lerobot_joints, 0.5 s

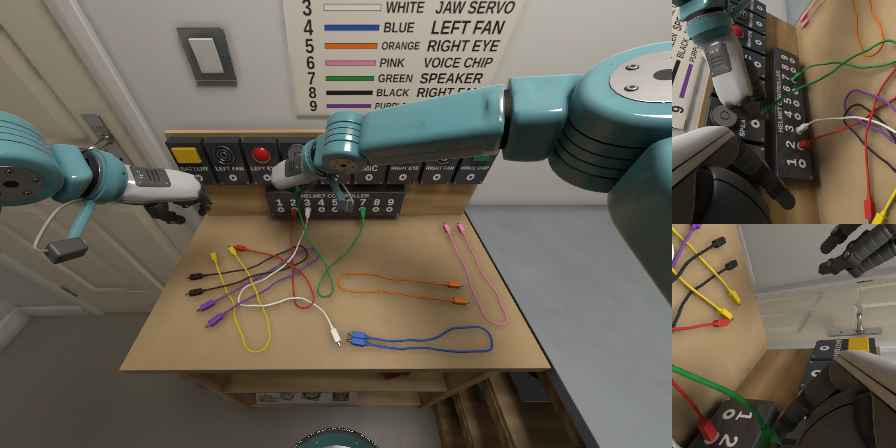R joints 117 8 -113 84 75 -27 -8, 608 87 164, 60 -1 -80, 2 100 0, 0, tips 15 36 124, 16 57 126, 6 36 72. L joints 64 67 -37 130 69 -74 -9, 490 267 196, 35 24 -91, -57 82 0, 11, tips 16 -29 124, 15 -66 126, 6 -43 74. Torso joints 238. Base. Head 0 46. Camera 177 0 493, 70 0 -72, 0 -100 0
{"right_j1.pos": 116.7, "right_j2.pos": 7.8, "right_j3.pos": -113.5, "right_j4.pos": 83.5, "right_j5.pos": 74.9, "right_j6.pos": -26.9, "right_j7.pos": -8.0, "right_grip.pos": 0, "right_thumb_x.pos": 14.8, "right_thumb_y.pos": 36.3, "right_thumb_z.pos": 123.7, "right_index_x.pos": 15.9, "right_index_y.pos": 56.6, "right_index_z.pos": 125.5, "right_middle_x.pos": 5.8, "right_middle_y.pos": 35.7, "right_middle_z.pos": 71.9, "left_j1.pos": 63.6, "left_j2.pos": 67.3, "left_j3.pos": -37.3, "left_j4.pos": 129.7, "left_j5.pos": 69.2, "left_j6.pos": -73.8, "left_j7.pos": -8.6, "left_grip.pos": 11, "left_thumb_x.pos": 15.6, "left_thumb_y.pos": -28.7, "left_thumb_z.pos": 124.4, "left_index_x.pos": 15.4, "left_index_y.pos": -66.0, "left_index_z.pos": 125.7, "left_middle_x.pos": 6.1, "left_middle_y.pos": -43.3, "left_middle_z.pos": 74.1, "t1.pos": 238.3, "forward.pos": 0.0, "left.pos": 0.0, "turn_left.pos": 0.0, "pan.pos": 0.0, "tilt.pos": 45.9}

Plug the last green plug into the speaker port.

{"right_j1.pos": 113.8, "right_j2.pos": 6.0, "right_j3.pos": -111.5, "right_j4.pos": 74.1, "right_j5.pos": 86.6, "right_j6.pos": -27.4, "right_j7.pos": -22.8, "right_grip.pos": 0, "right_thumb_x.pos": 18.9, "right_thumb_y.pos": 61.8, "right_thumb_z.pos": 112.5, "right_index_x.pos": 21.7, "right_index_y.pos": 29.5, "right_index_z.pos": 111.9, "right_middle_x.pos": 5.7, "right_middle_y.pos": 35.5, "right_middle_z.pos": 71.8, "left_j1.pos": 63.6, "left_j2.pos": 67.3, "left_j3.pos": -37.3, "left_j4.pos": 129.7, "left_j5.pos": 69.2, "left_j6.pos": -73.8, "left_j7.pos": -8.6, "left_grip.pos": 11, "left_thumb_x.pos": 15.6, "left_thumb_y.pos": -28.2, "left_thumb_z.pos": 124.4, "left_index_x.pos": 15.0, "left_index_y.pos": -66.1, "left_index_z.pos": 125.8, "left_middle_x.pos": 6.0, "left_middle_y.pos": -43.0, "left_middle_z.pos": 73.7, "t1.pos": 238.3, "forward.pos": 0.0, "left.pos": 0.0, "turn_left.pos": 0.0, "pan.pos": 0.1, "tilt.pos": 45.9}
